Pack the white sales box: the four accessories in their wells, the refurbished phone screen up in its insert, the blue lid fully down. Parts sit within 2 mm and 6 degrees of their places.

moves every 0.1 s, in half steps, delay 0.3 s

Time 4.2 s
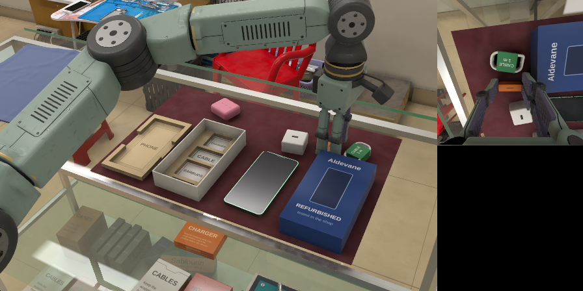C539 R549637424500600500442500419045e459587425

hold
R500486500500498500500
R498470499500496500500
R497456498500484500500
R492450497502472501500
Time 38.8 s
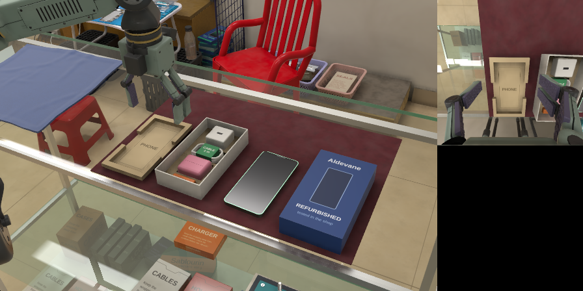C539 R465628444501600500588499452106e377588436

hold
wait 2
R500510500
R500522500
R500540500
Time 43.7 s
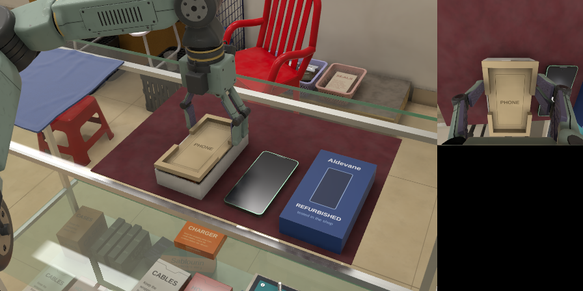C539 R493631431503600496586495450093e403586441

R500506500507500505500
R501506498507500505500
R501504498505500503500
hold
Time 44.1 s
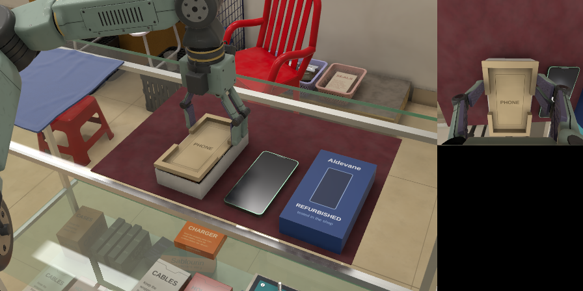C539 R493632431502600498586498450093e403585441

R498502499
hold
hold
R500502500500500500510
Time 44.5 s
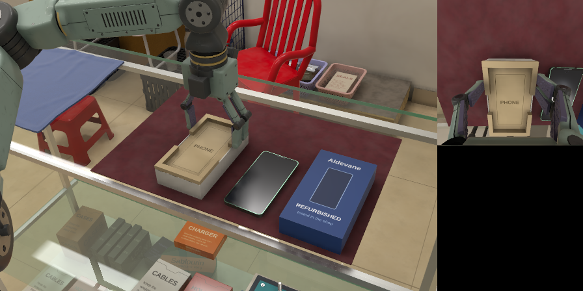C539 R493633431500600500586500450093e404585441

R500502500500500500509
hold
hold
hold
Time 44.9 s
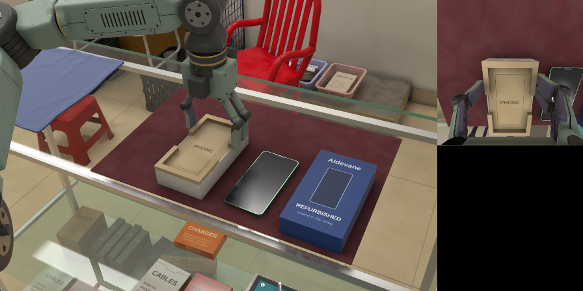C539 R493633431501600500586500450095e404585441

hold
R502488497
R508476488
R524474468500502500500
R544480447500502500484
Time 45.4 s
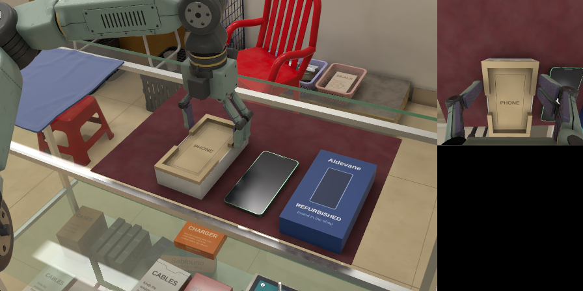C539 R493633431501600500586500450102e404585441

R558488430500502500500
R559494424500502500500
R557498428500504500500
R555500431
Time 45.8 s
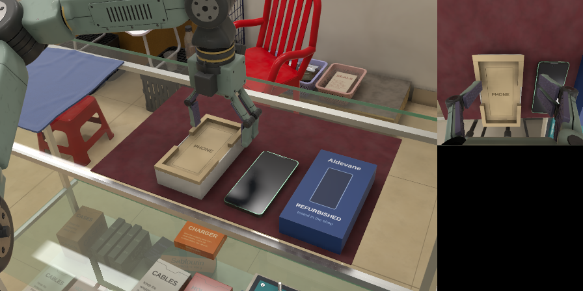C539 R500628422501600500586500449100e414580439

R540500450e555506491
R523500470e536518501
R509500487e521522505
R503500495e511518505
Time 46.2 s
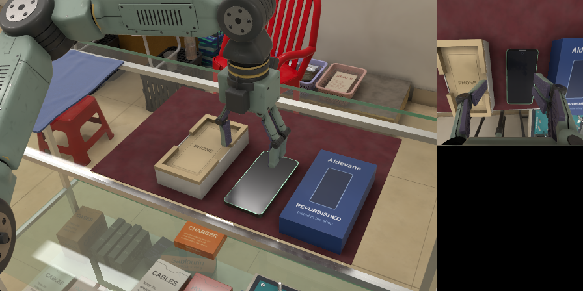C539 R511627409500600500585500447086e425578436

R501500498e505512503
hold
hold
hold
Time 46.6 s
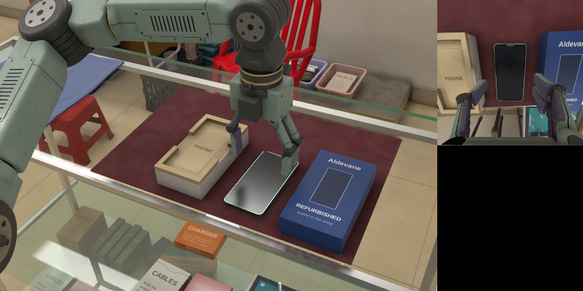C539 R514627405500600500585500447086e431582437

hold
R500512500
R500524500
R500542500
R499554502499500502500
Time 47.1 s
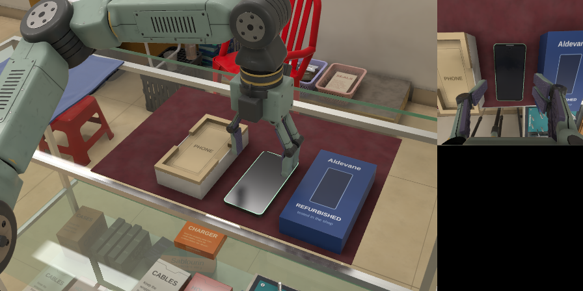C539 R514628405500600500585500447086e431583437

R498550499
R500534500
R500514500
hold
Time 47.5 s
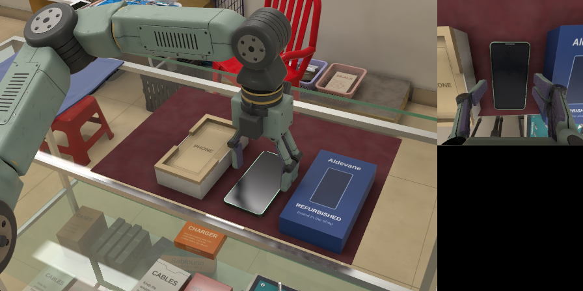C539 R514638405500600500585500447086e431587439

hold
R500500500500500500478
hold
hold
hold
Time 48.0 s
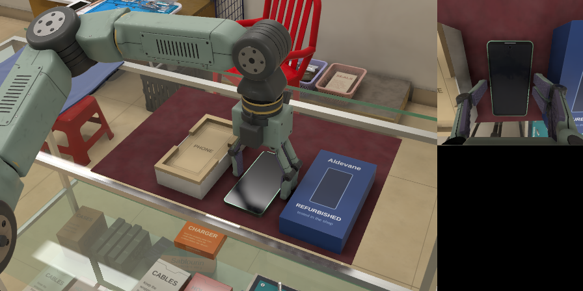C539 R514640405500600500585500447086e431588439

hold
hold
hold
hold
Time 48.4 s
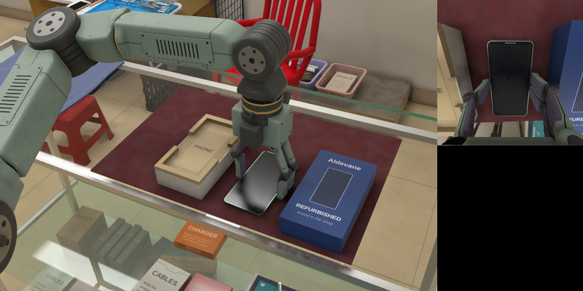C539 R514640405500600500585500447074e431588439

R500486500
R499470502
R490444508
R477428516500498500500
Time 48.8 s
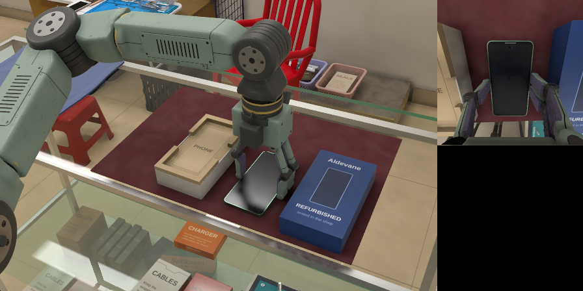C539 R514640405500600500585500447074e431588439

R455438530500496500500
R441464540
R452486535
R467494523e468508507
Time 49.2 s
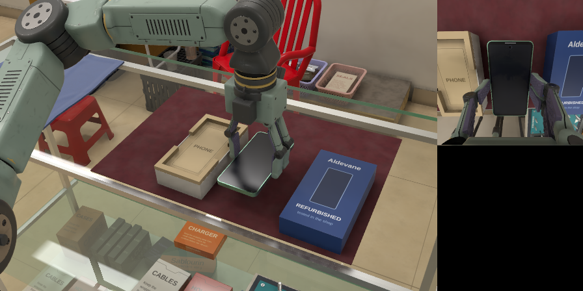C539 R509627408500600500586500449074e425582438

R484500509
R494500505
hold
hold
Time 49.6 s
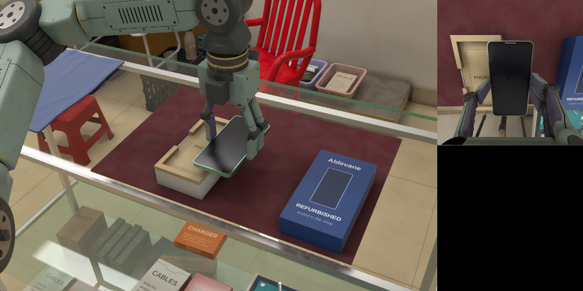C539 R501625413500600500586500449074e417582440

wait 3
R488500506498498499500
R474500513498498496500
R454502524493500493500
R441506532490500493500
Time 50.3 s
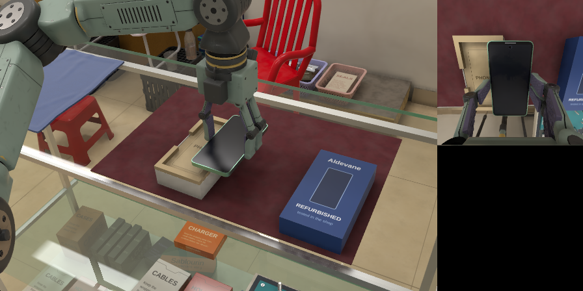C539 R501625414500600500586500449074e417583440

R451510529
R468512519497500501500
R485514507
R496514502
